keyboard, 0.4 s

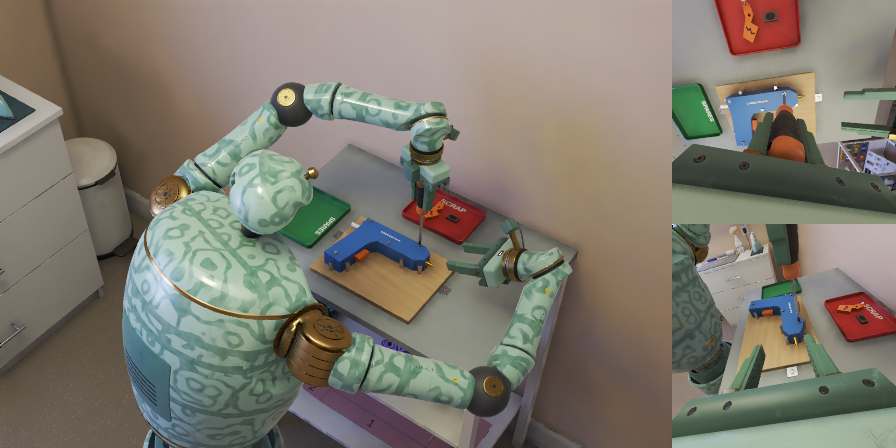R 260 1391 1311, -73 41 55, 60 1 80, 56. L 180 1316 1410, 0 100 -1, 53 -1 -85, 30. Base. Camera 1514, 0 70 71, 100 0 0

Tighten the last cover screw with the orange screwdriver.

L> d1 r11 s1 q18 x30
